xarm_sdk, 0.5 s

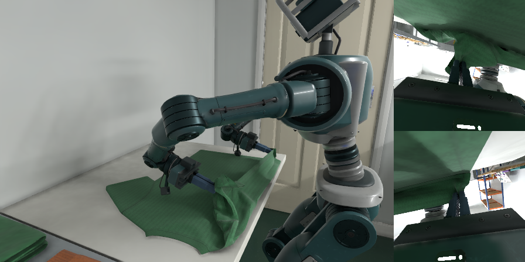R 215 -209 855, -96 0 -29, 0 -100 0, 4. L 277 277 883, -95 -1 -32, 1 -100 -1, 4. Base. Camera 5 914 1226, 44 -87 -24, -89 -45 -1
right.set_servo_cartesian([215.4, -209.0, 855.0, -179.7, 72.9, 0.3])
right.set_gripper_position(30)
left.set_servo_cartesian([276.9, 277.3, 882.5, -179.0, 71.3, 1.4])
left.set_gripper_position(32)
base.move(0.0, 0.0, 0.0)

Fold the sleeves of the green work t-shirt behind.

right.set_servo_cartesian([219.1, -208.8, 846.5, -181.4, 74.8, -1.4])
right.set_gripper_position(0)
left.set_servo_cartesian([286.3, 277.4, 861.4, -177.3, 73.3, 3.1])
left.set_gripper_position(48)
base.move(0.2, 0.0, 0.0)
